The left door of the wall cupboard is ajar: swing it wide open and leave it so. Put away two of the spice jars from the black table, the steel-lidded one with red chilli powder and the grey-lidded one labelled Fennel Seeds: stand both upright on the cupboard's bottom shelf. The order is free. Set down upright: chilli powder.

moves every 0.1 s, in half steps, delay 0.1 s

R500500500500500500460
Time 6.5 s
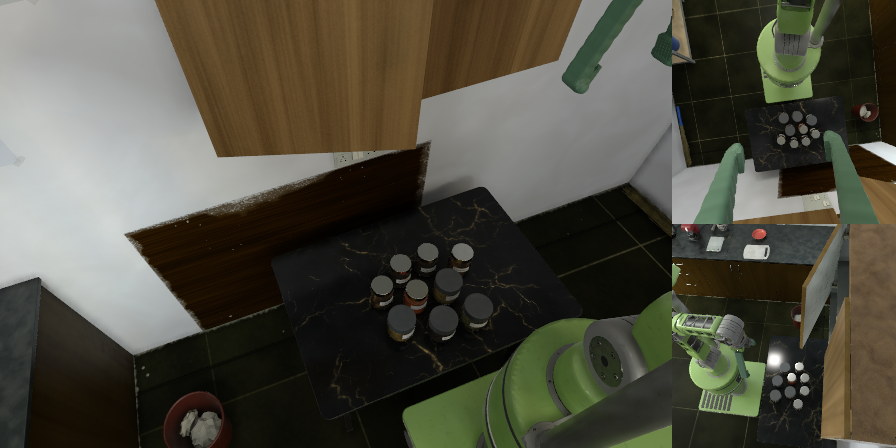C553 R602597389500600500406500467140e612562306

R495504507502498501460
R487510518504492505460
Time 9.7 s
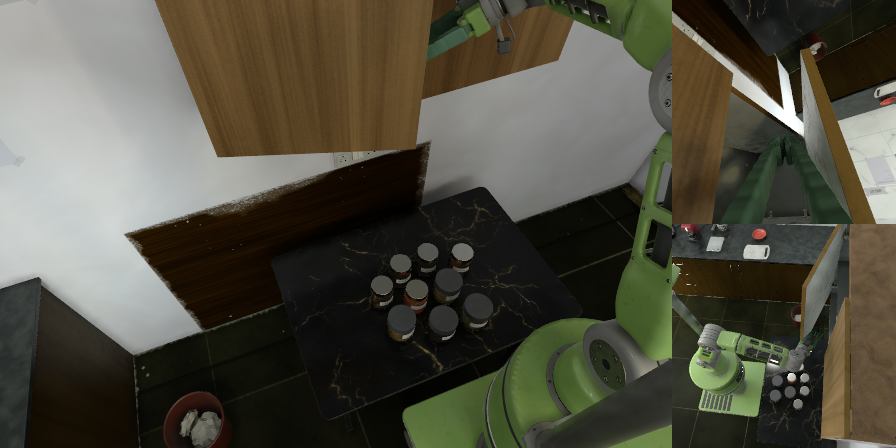C553 R517630447418557507491500400000e603571348

hold
R498500489500498500500
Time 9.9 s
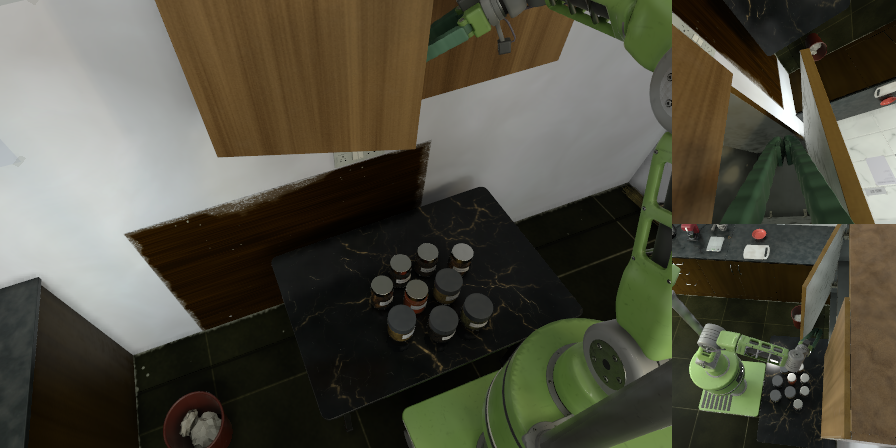C553 R517630447418557507491500400000e603571347

R498500472500496500500
R497500456498494499500
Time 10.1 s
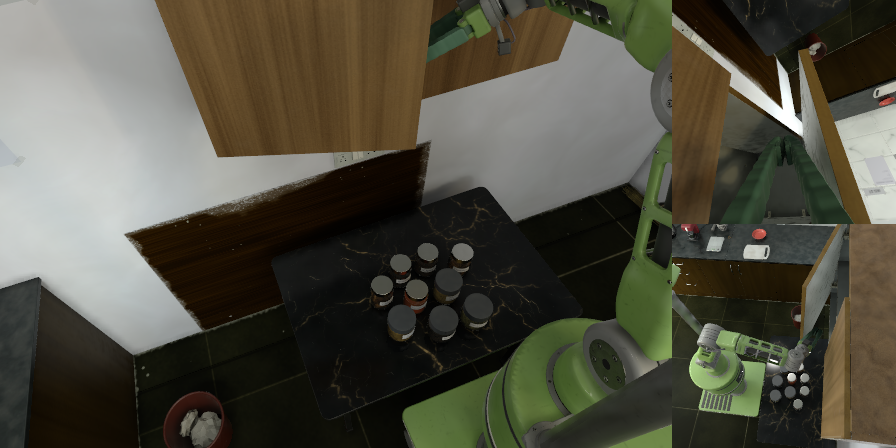C553 R517630446418557506492500400000e603571347

R498500447500494497500
R497502446500492497500
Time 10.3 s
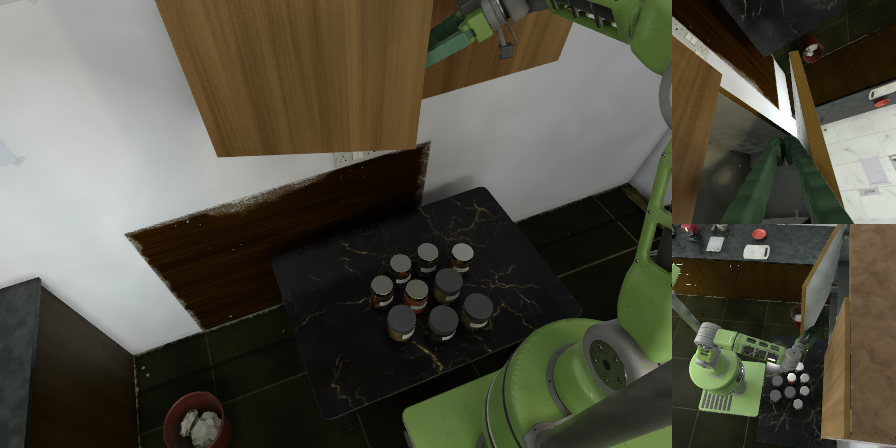C553 R517630439419558504495500400000e604569342

R493500444500492497500
R492500443498492499500
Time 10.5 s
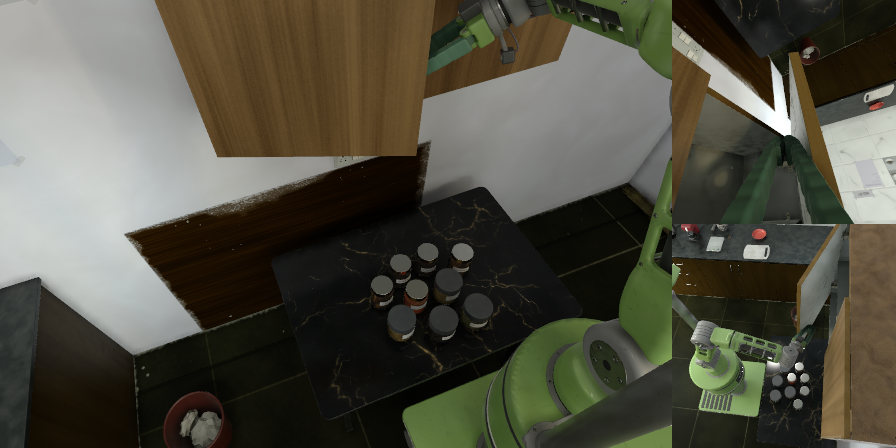C553 R516630434419558502497500400000e604568340

R490500439498492499500
R487500432500490497500
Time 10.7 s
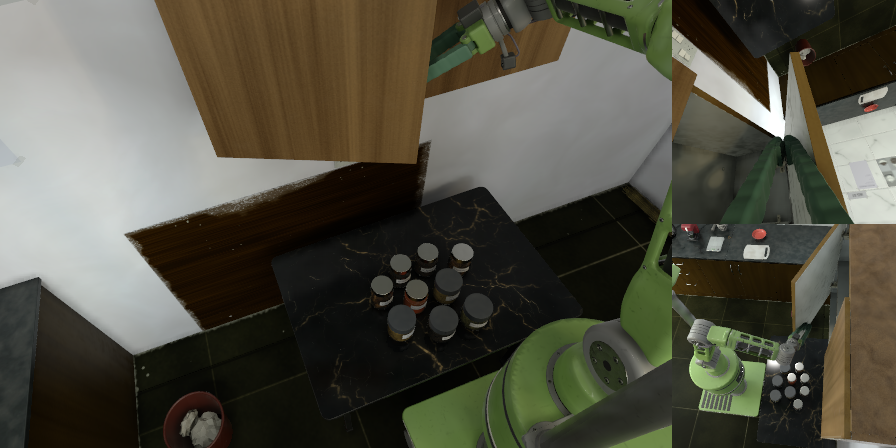C553 R515630428419558500500500400000e604567336

R485500425500488497500
R479500419498488499500
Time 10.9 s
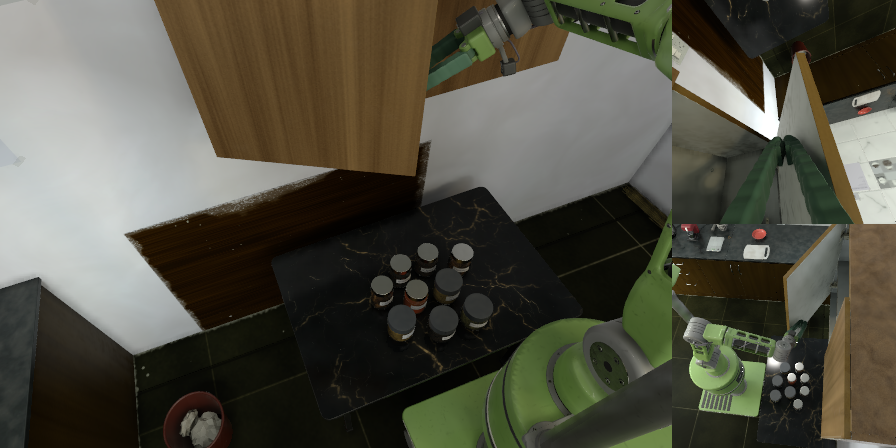C553 R513630418420559496505500400000e605565329

R474500413498488499500
R469498409498488499500
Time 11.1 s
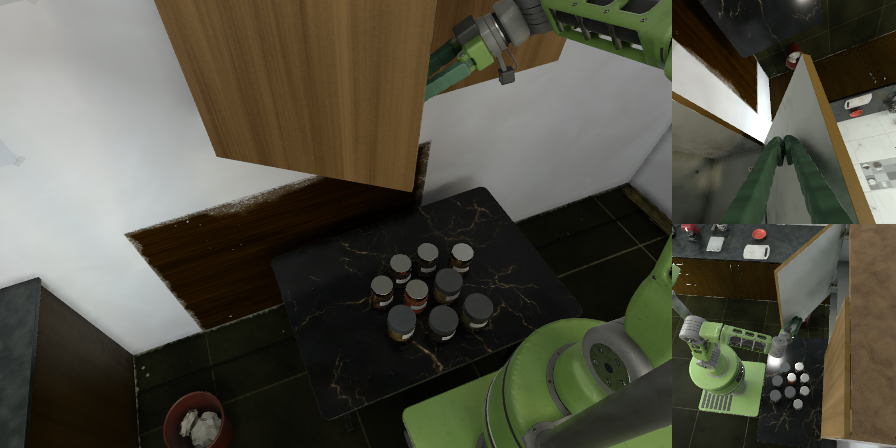C553 R510630408420559492509499400000e606564324

R466498410500488500500
R461500413500488500500
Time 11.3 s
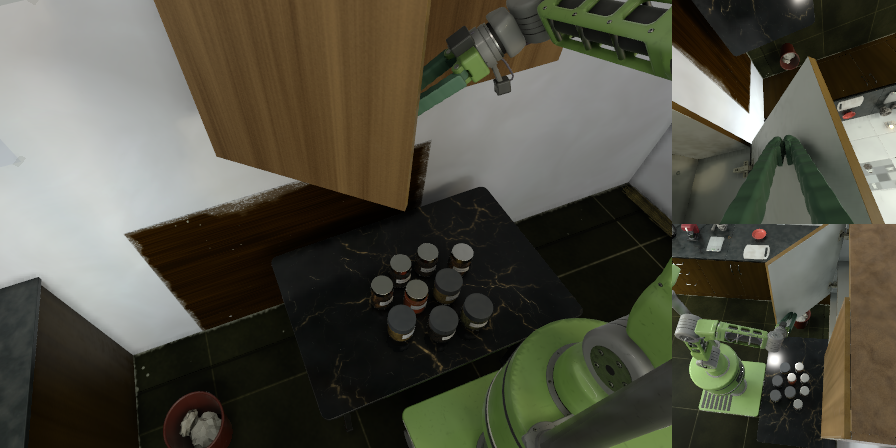C553 R506630398420560489513500401000e607563318

R457500415499486502500
R450498418499486502500
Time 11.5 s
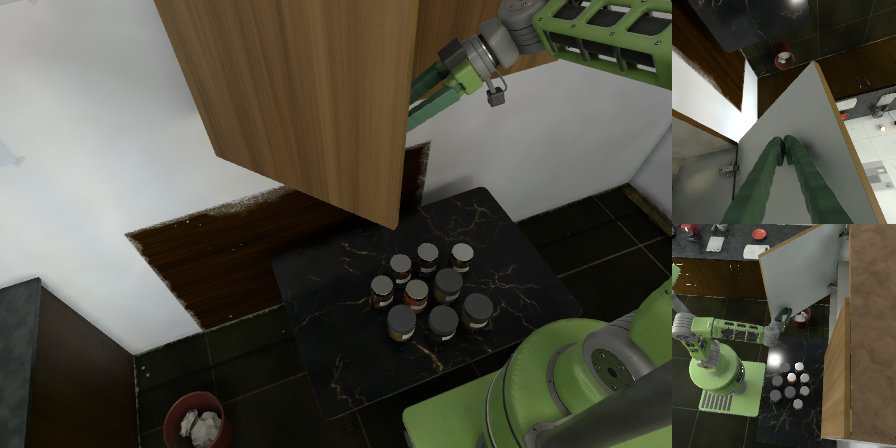C553 R503630391421560487516500401000e607563316

R449498420499488502500
R445498422498490503500
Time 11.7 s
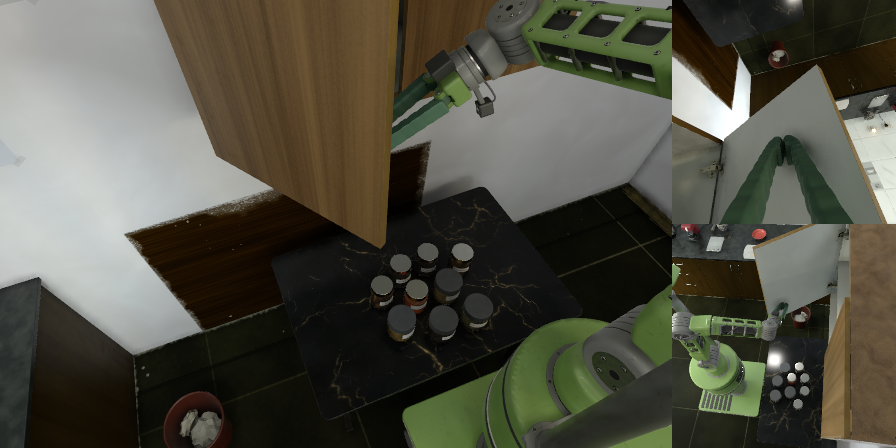C553 R496630380421559482522500402000e608562312

R441498424498490503500
R438498429498490503500
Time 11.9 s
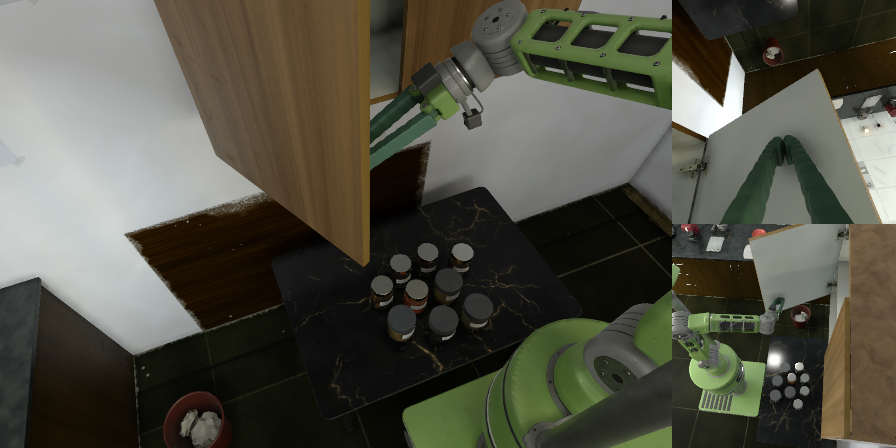C553 R489630371422558479526499403000e608562311

R437498430499490504500
R434498434499492504500
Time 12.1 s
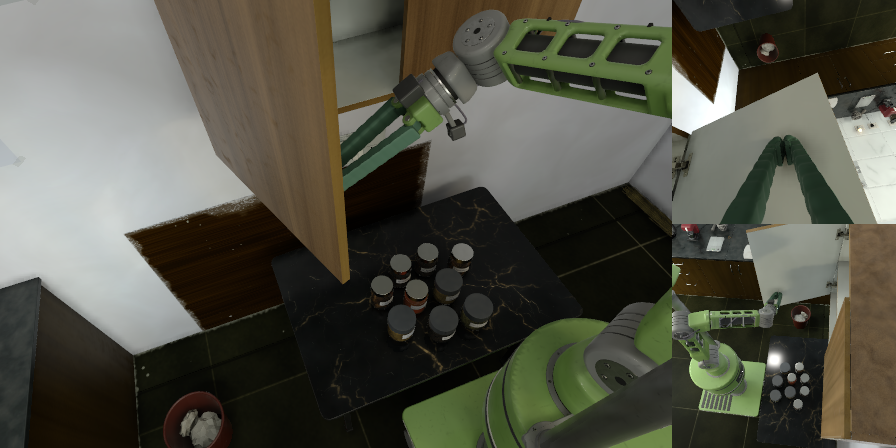C553 R484630365422558476528499404000e607562311

R432496437499492504500
R435496444499494504500
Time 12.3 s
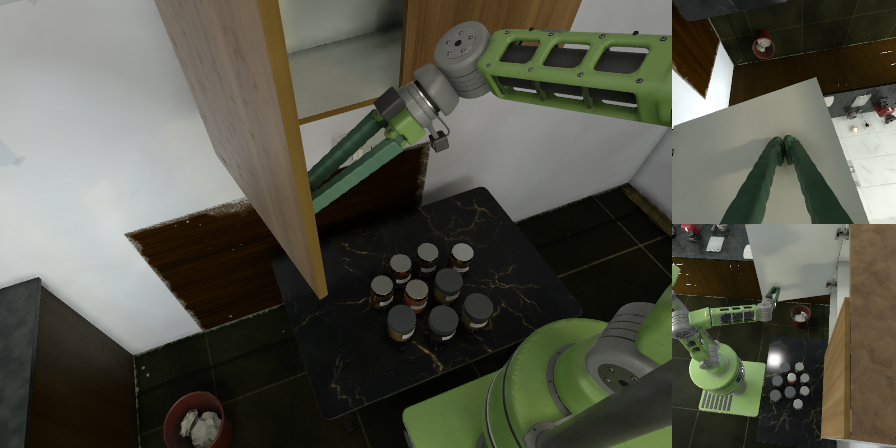C553 R474629356422557473532499405000e605563312

R442498451498496506500
R450498457498496506500
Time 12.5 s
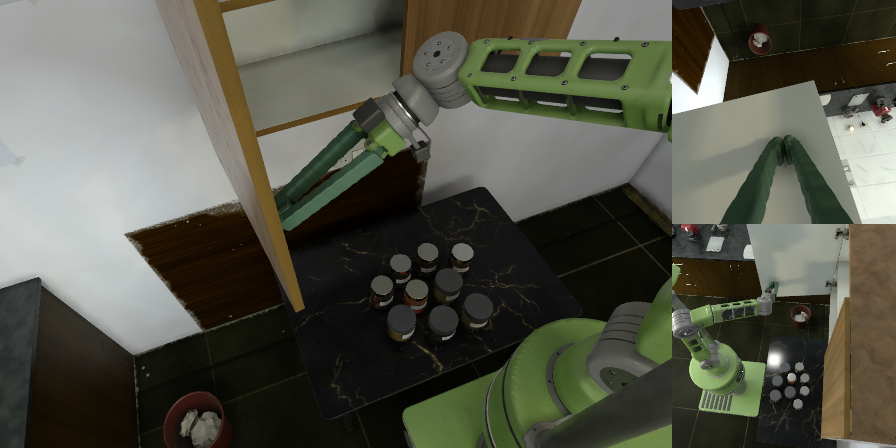C553 R469629352422556472534499406000e604563312

R454498465499496504500
R460500469499496502500
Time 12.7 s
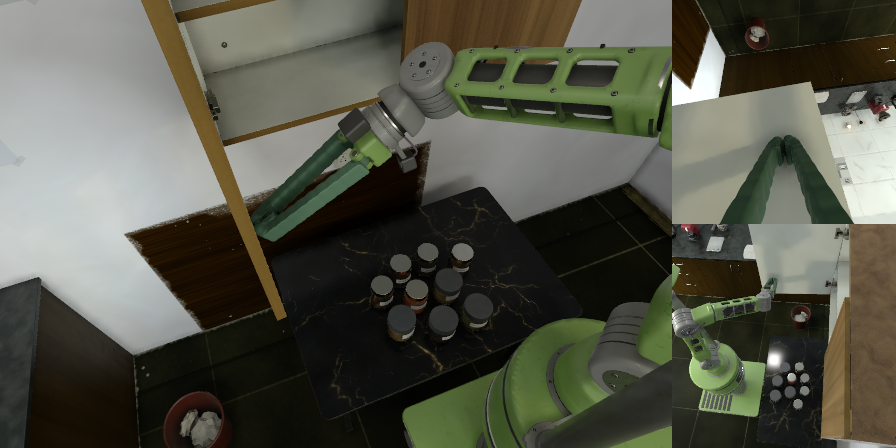C553 R464629347422554470535500406000e603563313

R465498473499496502500
R470498476499498504500
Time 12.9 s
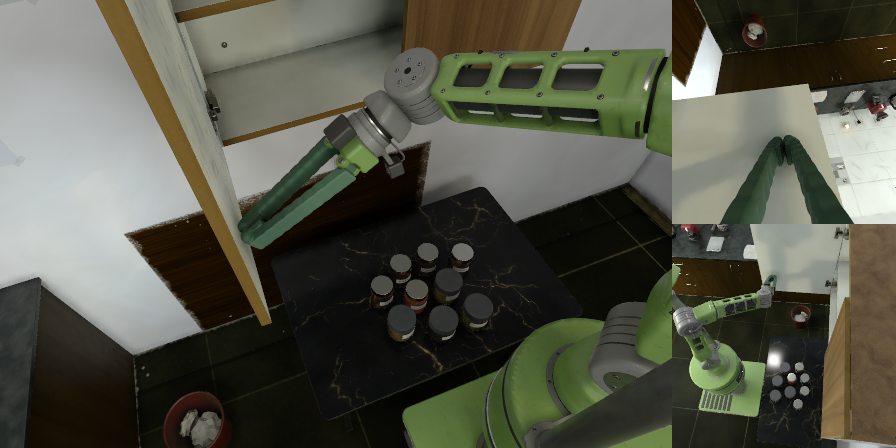C553 R459629344422554469537499407000e600563314

R472498480
R476498483499498502500
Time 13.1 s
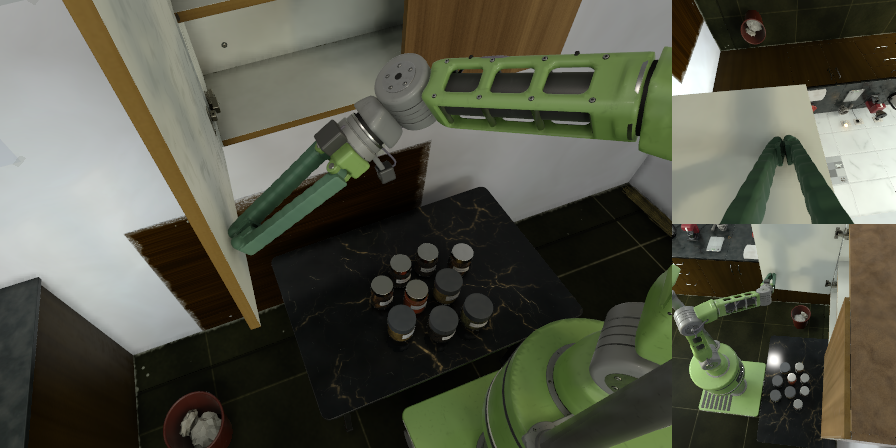C553 R456629341421553468537500407000e599563314

R480500483
R488500489
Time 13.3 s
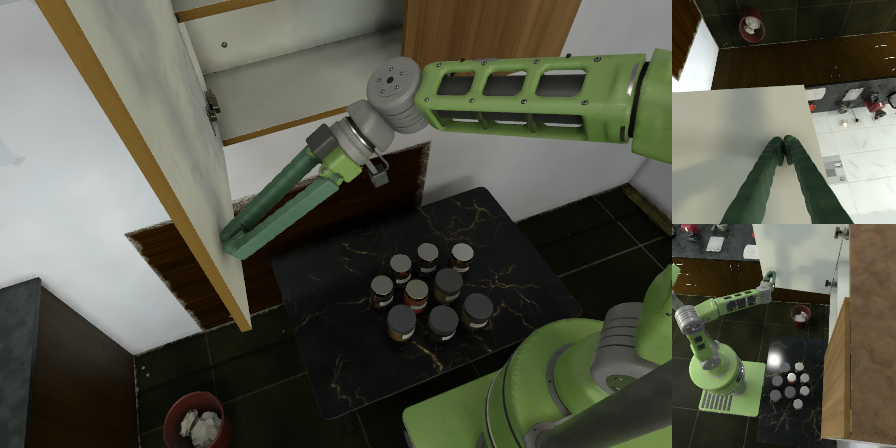C553 R453629339422553467538499408000e597564315

R496500495500500503500
R500500500
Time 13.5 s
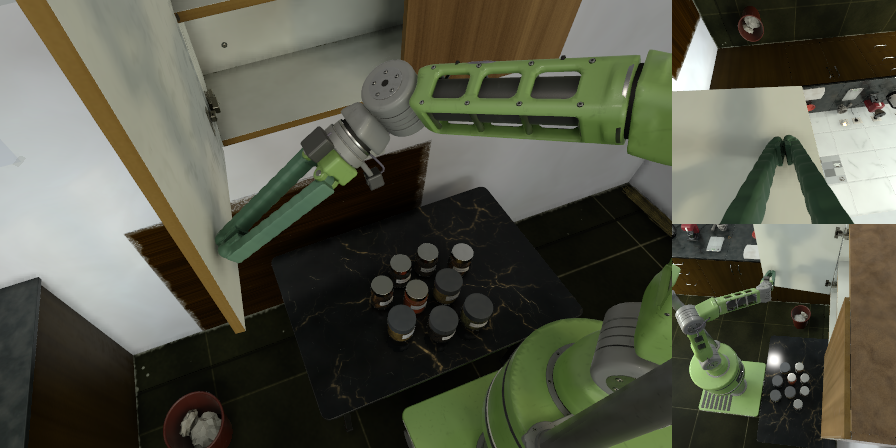C553 R452629338422553467538500408000e597564315

hold
hold
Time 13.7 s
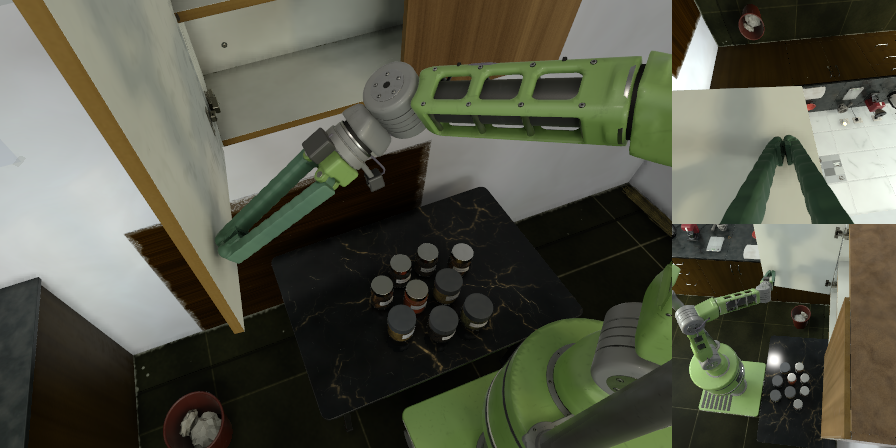C553 R452629338421552468538500408000e597564315

R512502504
R531506508500498500500
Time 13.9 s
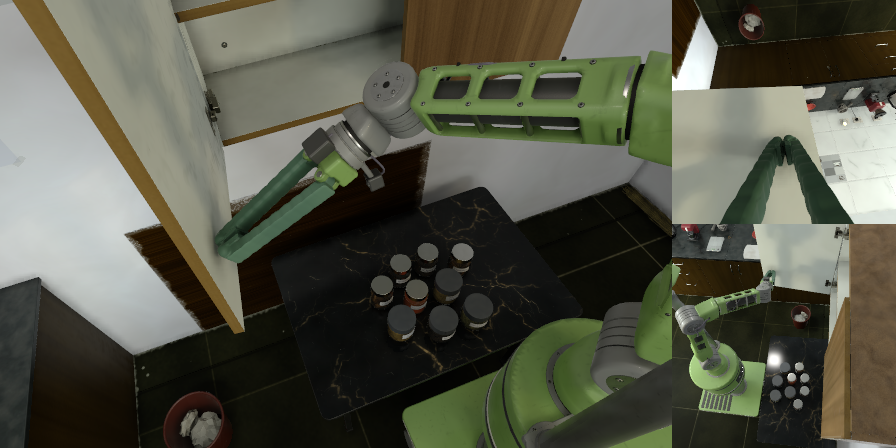C553 R452629338421552468538500408000e597564315

R548518515498502499500
R561534524499508494540
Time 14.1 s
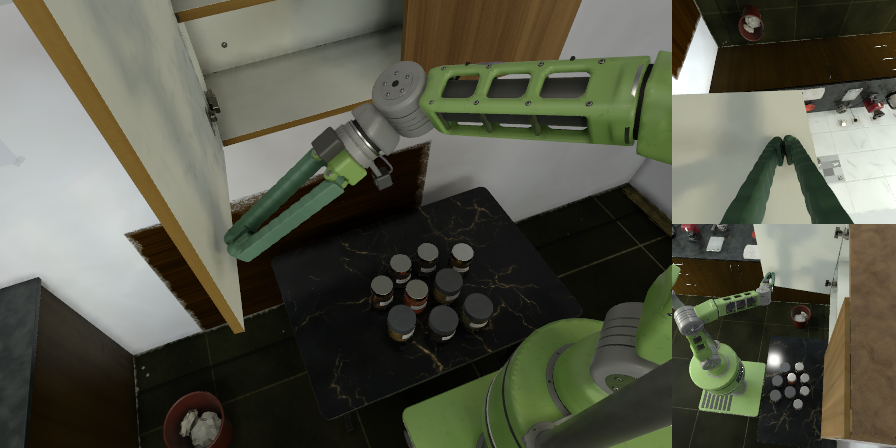C553 R458631340421552468538500407000e600563313

R563554532500516490540
R555572539498524486540
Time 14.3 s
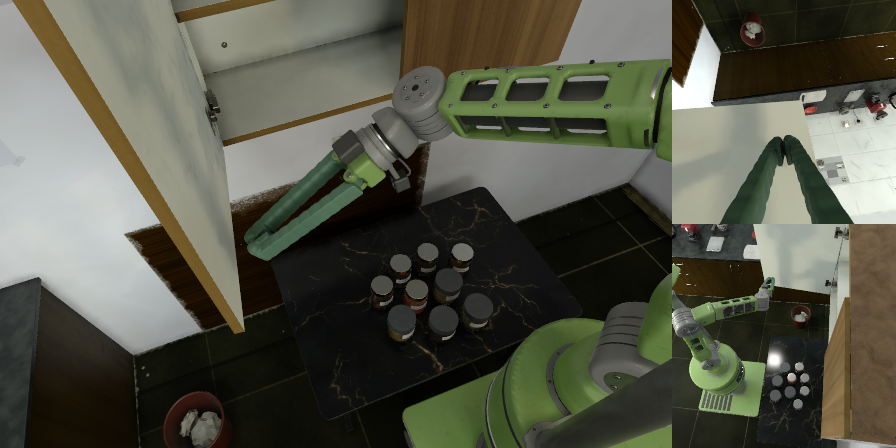C553 R464634343421553471534499406000e602563312

R548580544497530483540
R542582545498532482540
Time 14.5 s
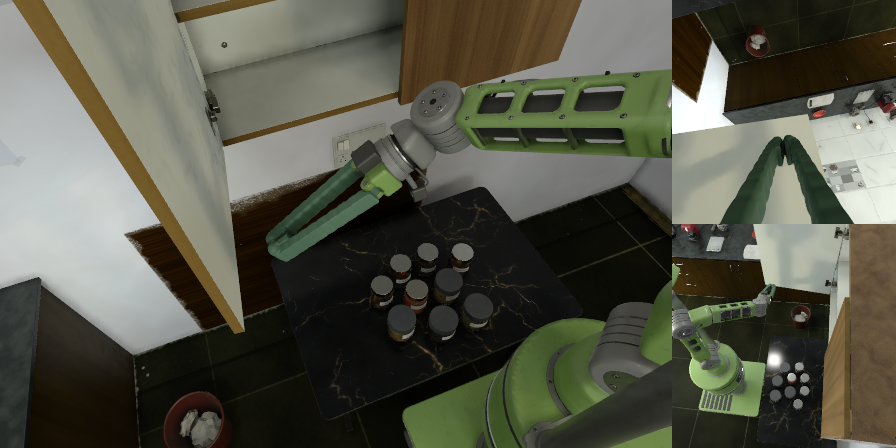C553 R470643347421557478524496403000e606562310

R540580543498532482540
R539582542498532482540
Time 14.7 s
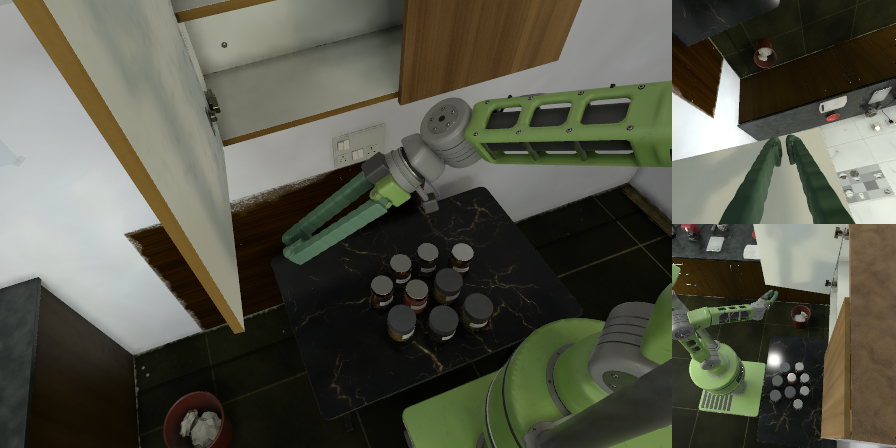C553 R474652352422562487512493401012e608562309

R536582543498534482540
R535582540500534483540
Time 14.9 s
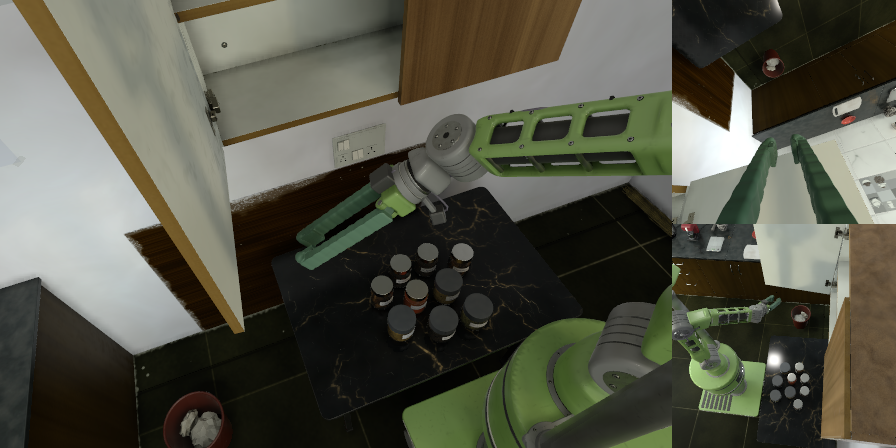C553 R480664358426568498496492400034e608562308

R535580540499534484540
R537582541499534484540
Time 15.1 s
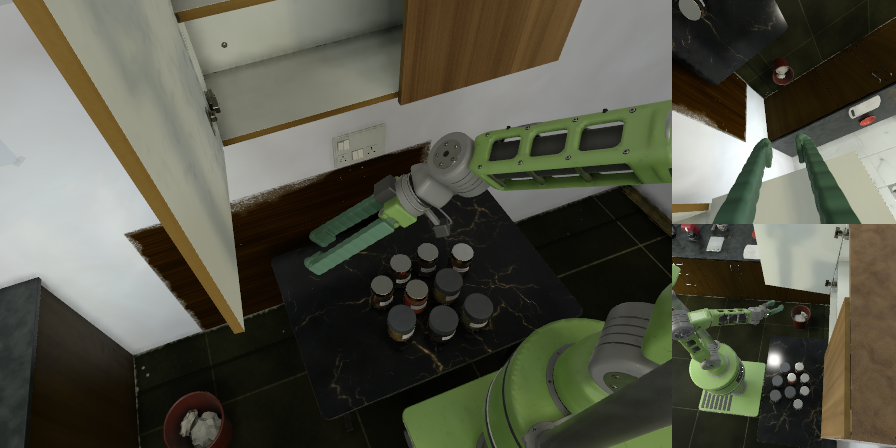C553 R484672363430571506482492402052e607562309

R537584541500534486540
R537584541499534487533
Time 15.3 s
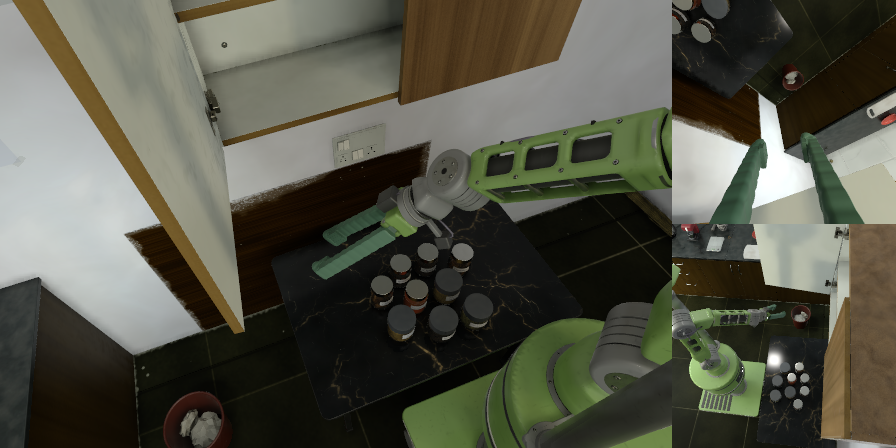C553 R487679366434574513473492404066e606562309

R538584539499534487500
R540586541501534488500
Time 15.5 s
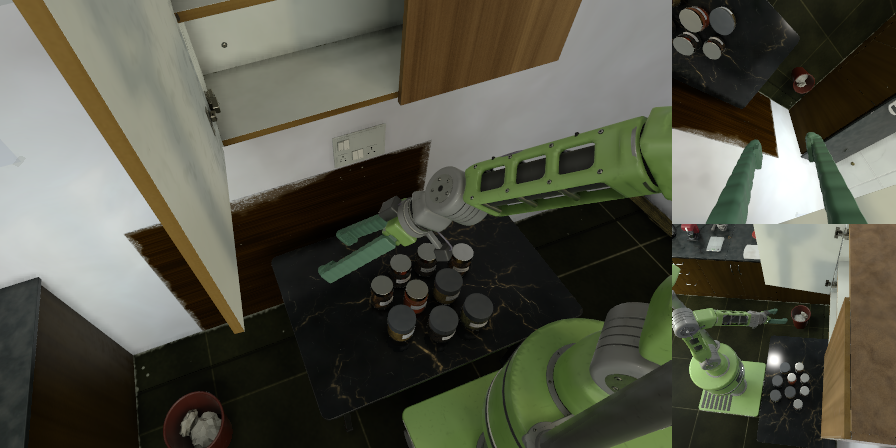C553 R492691372441578522457493410088e601563313

R541588539501534488500
R544590539501536488500
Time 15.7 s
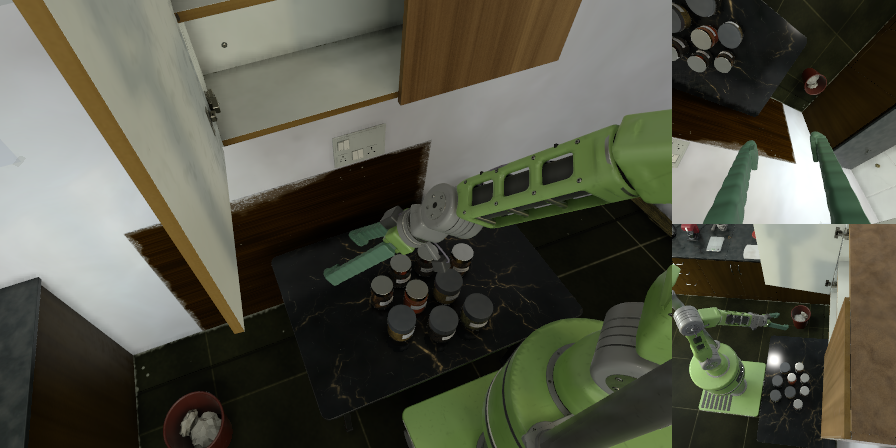C553 R495698375446580528448495415094e599563314

R544592539501536491500
R544590539503536492500
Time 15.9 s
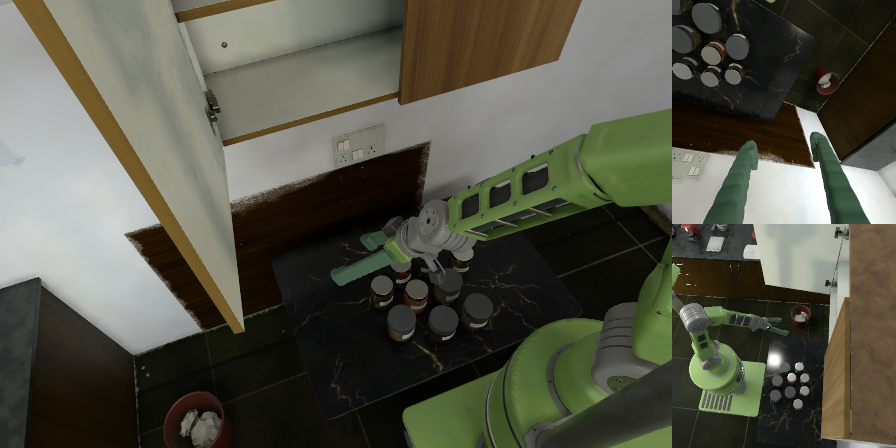C553 R500707379454582535437497423094e592565317

R545590537503536492500
R548588536503536495500
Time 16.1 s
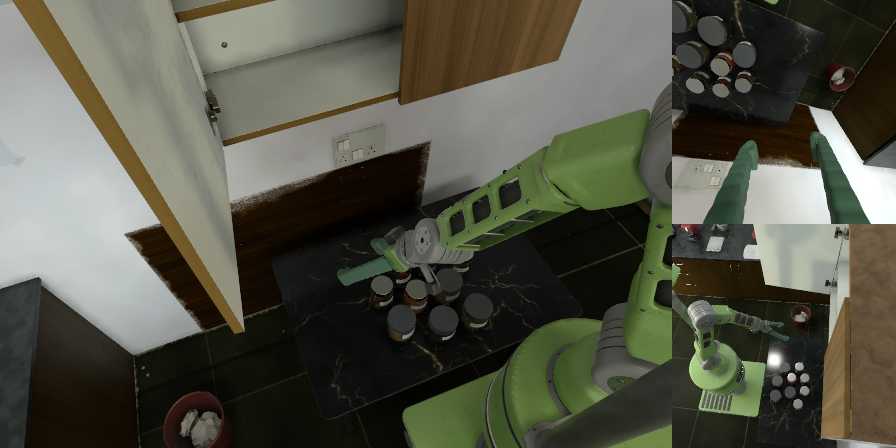C553 R506720384463583543425500434094e580569324

R549588535505536496500
R550588533505534496500
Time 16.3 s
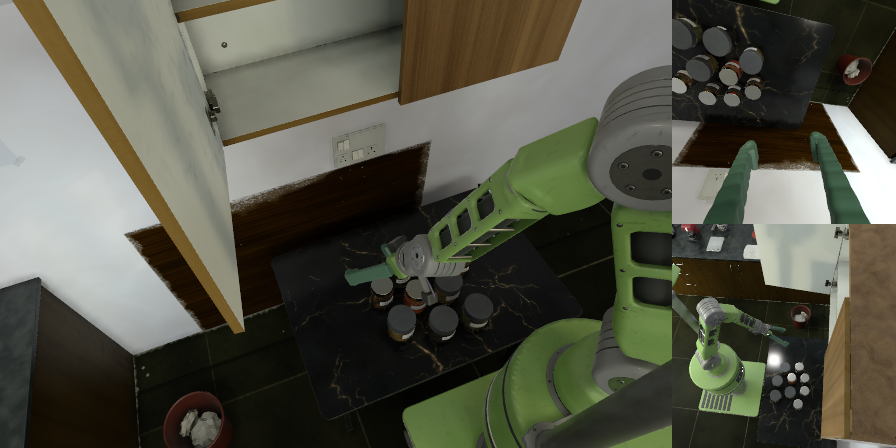C553 R510727387468582547418501442094e575571326

R551586532505534496500
R552586530507534497500
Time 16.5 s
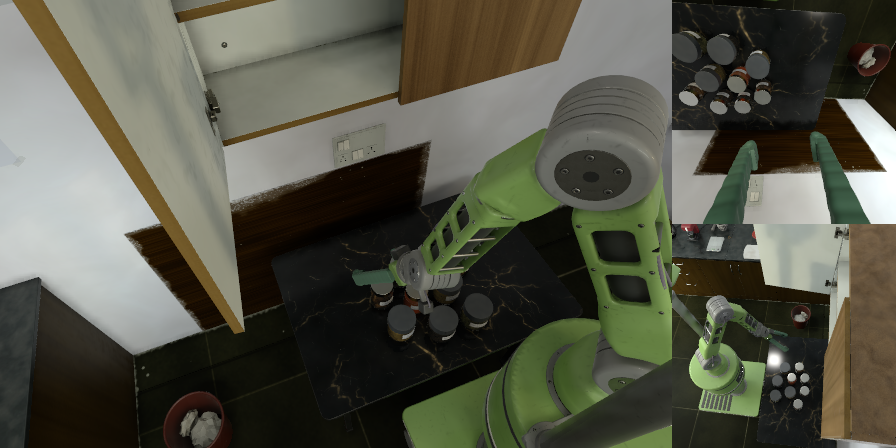C553 R516737391476582552412503453094e566576331

R552586530507534500500
R551584529507534500500
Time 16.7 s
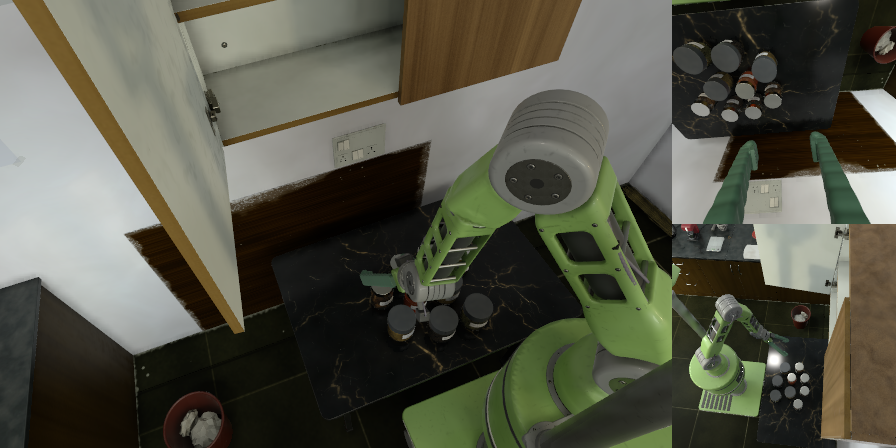C553 R522747394483581557406505465094e556584336

R552584527507532500500
R553586525509530501500
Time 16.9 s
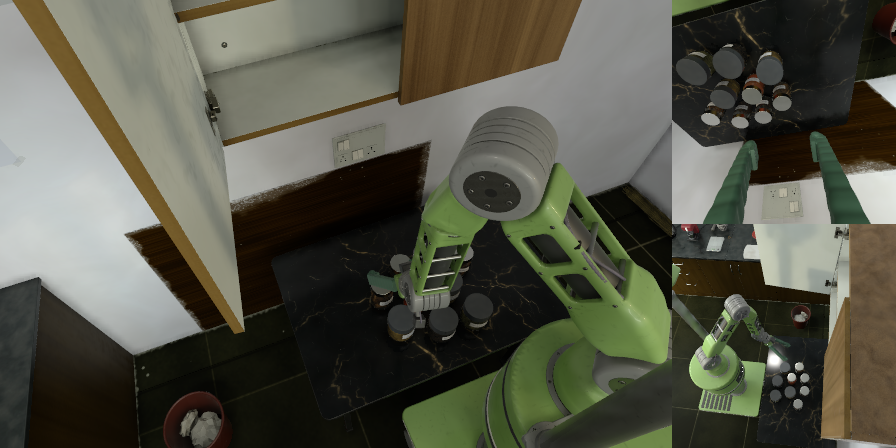C553 R529758398492579561402505481094e543597343

R553586525509530504500
R553586525509530504500
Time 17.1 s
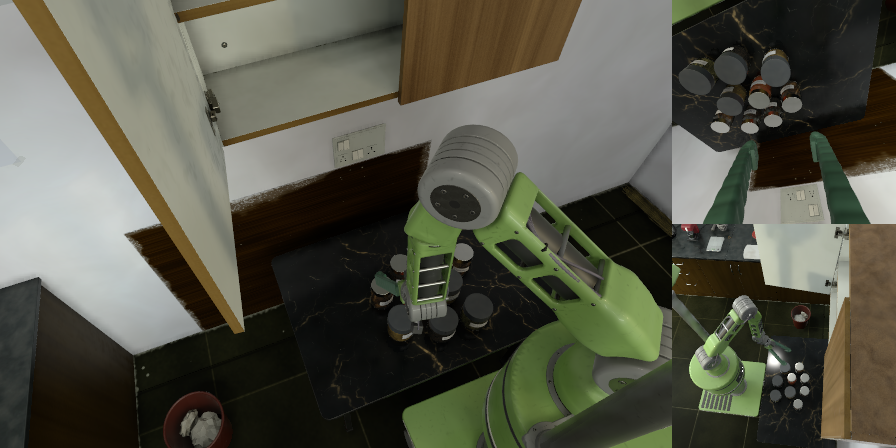C553 R533766400497577564401505490094e539603345

R549588525509528504500
R544588524509526504500
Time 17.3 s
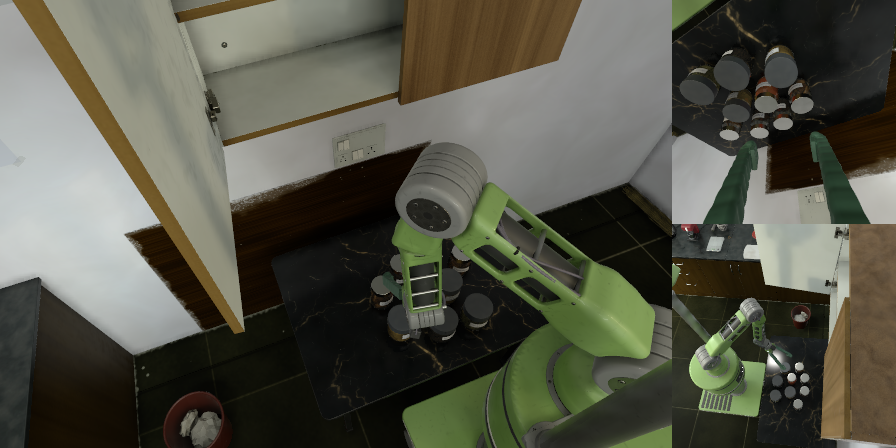C553 R539776403503575566400503502094e533614350

R541588525508522503500
R535586523508518503500
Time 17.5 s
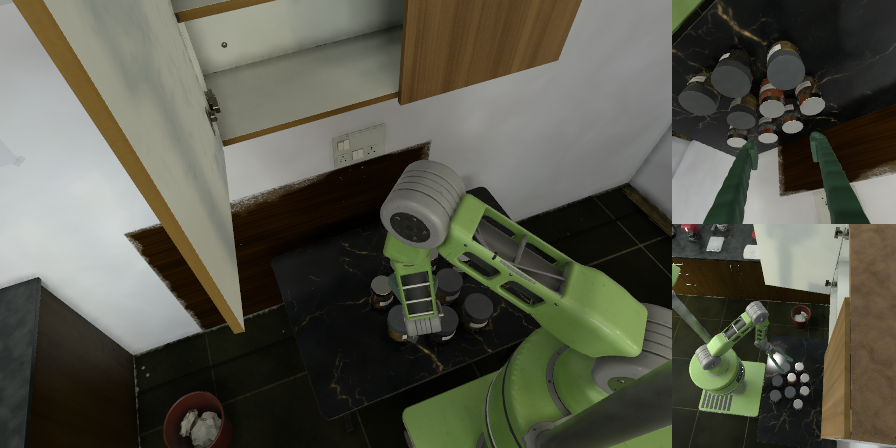C553 R545788407510572569401501513094e527633356

R525576520505512503500
R512564518
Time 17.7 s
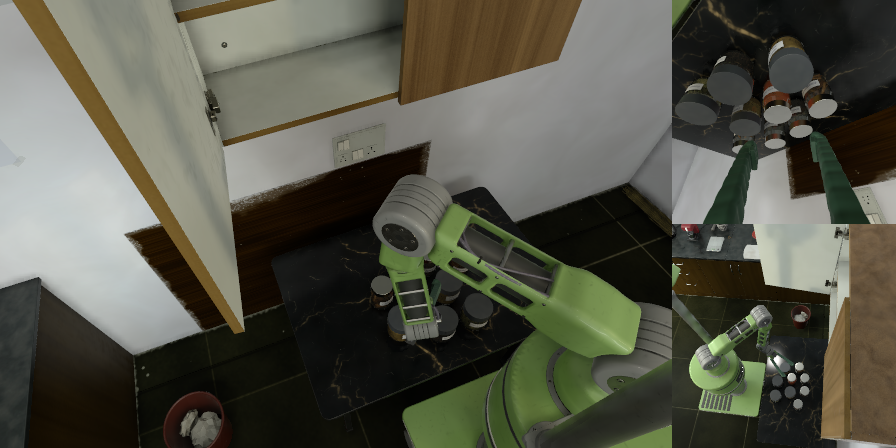C553 R548795409513571570402500518094e525639357

R506550516
R502538511
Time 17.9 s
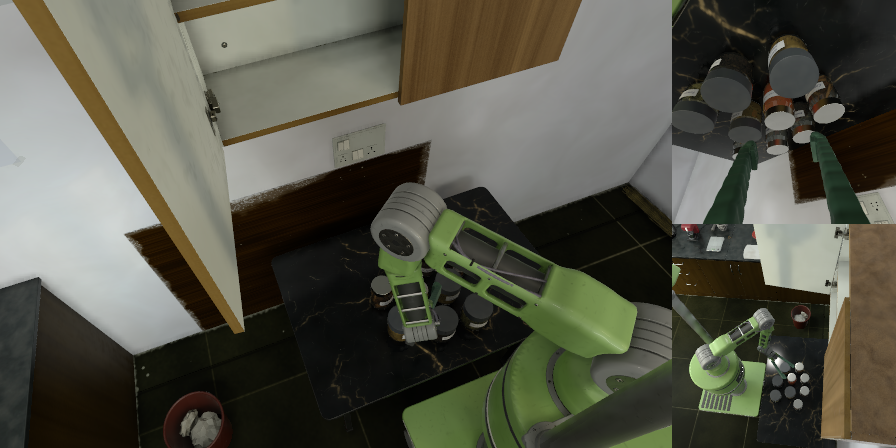C553 R549802411513570570402500519094e525647360

R499524504
R499508502
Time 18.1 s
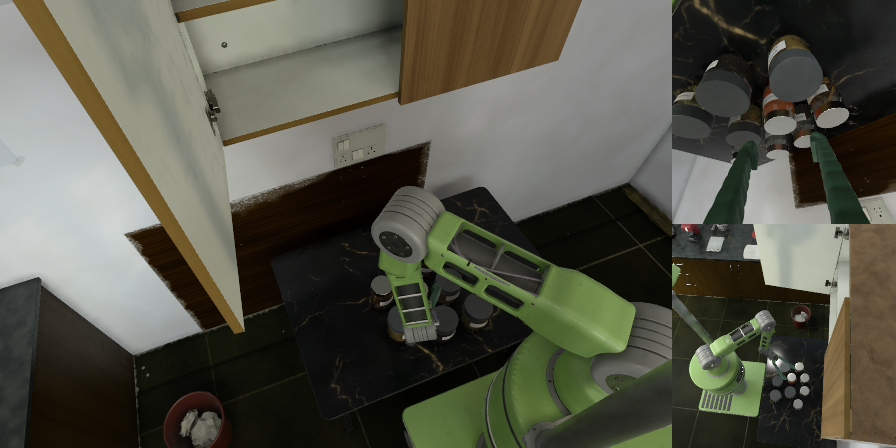C553 R549806412513570570402500519094e525652362

hold
hold
